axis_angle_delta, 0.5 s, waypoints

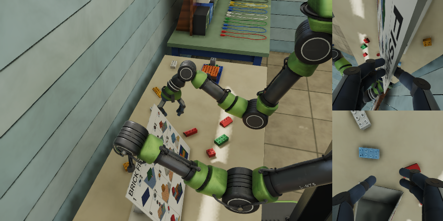R 554 -349 860, 0 0 -100, -98 -19 0, 45, tips 0 -31 145, 12 31 146, -12 31 146. L 645 -35 985, -34 -53 -78, 94 -15 -31, 5, tips 0 10 146, 12 -13 147, -12 -10 147. Base. Camera 532 580 1724, 4 -74 -67, -100 -1 -4

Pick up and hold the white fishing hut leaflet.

right position: 0.0 0.0 0.0; gripper: 4.5; thumb: 0.0 0.1 0.0; index: 0.0 -0.1 0.0; middle: 0.0 0.0 0.0
left position: -1.8 0.2 0.9; rotation: -0.14 -0.99 0.00 4.2; gripper: 0.0; thumb: 0.0 -2.3 -1.3; index: 0.0 1.9 -0.7; middle: 0.0 2.0 -0.9
base: 0.0 0.0 0.0
